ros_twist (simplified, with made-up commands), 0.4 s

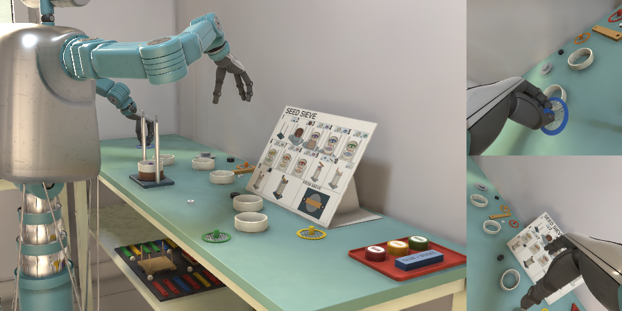R 410 -400 1099, 0 0 -100, 100 0 0, 96, tips 15 -12 123, 21 106 124, 4 106 125. L 546 232 866, 1 0 -100, -100 -9 -1, 7, tips 16 -35 124, 24 -58 125, 6 -57 125. Base. Camera -677 -1533 1273, 68 70 -21, 72 -69 0

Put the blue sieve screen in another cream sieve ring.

right_twist: {linear: {x: 0.000, y: 0.000, z: 0.000}, angular: {x: 0.00, y: 0.00, z: 0.00}}
right_gripper: {position: 0.096}
right_thumb: {thumb_x: 0.000, thumb_y: 0.000, thumb_z: 0.000}
right_index: {index_x: 0.000, index_y: 0.000, index_z: 0.000}
right_middle: {middle_x: 0.000, middle_y: 0.000, middle_z: 0.000}
left_twist: {linear: {x: 0.154, y: 0.005, z: -0.033}, angular: {x: -0.01, y: 0.01, z: 0.55}}
left_gripper: {position: 0.000}
left_thumb: {thumb_x: 0.000, thumb_y: 0.000, thumb_z: 0.000}
left_index: {index_x: 0.000, index_y: 0.000, index_z: 0.000}
left_middle: {middle_x: 0.000, middle_y: 0.000, middle_z: 0.000}
cmd_vel: {linear: {x: 0.000, y: 0.000}, angular: {z: 0.000}}
